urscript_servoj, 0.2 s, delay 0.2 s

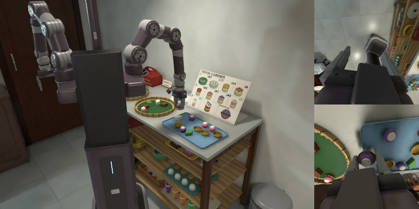R joints 66 37 58 77 -3 8 -4, 189 -479 89, -1 1 -100, -86 -51 1, 51. L joints 35 19 26 116 0 19 -19, 314 364 269, 0 0 -100, 27 -96 0, 94. Torso joints 878. Base. Camera -1199 -86 790, 89 -15 -43, -18 -98 -3
servoj([1.1501, 0.6532, 1.0172, 1.3489, -0.0538, 0.1316, -0.0614]) # right
rq_move(115) # right
servoj([0.6069, 0.3345, 0.4561, 2.0259, -0.0005, 0.3294, -0.3359]) # left
rq_move(0) # left
set_torso([0.878])
set_base([0.000, 0.000, 0.0000])

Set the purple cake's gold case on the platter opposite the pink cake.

servoj([0.8741, 0.7426, 0.9239, 1.2461, 0.0126, 0.2326, 0.1490]) # right
rq_move(121) # right
servoj([0.6073, 0.3354, 0.4558, 2.0250, 0.0012, 0.3304, -0.3379]) # left
set_base([0.000, 0.000, 0.0001])
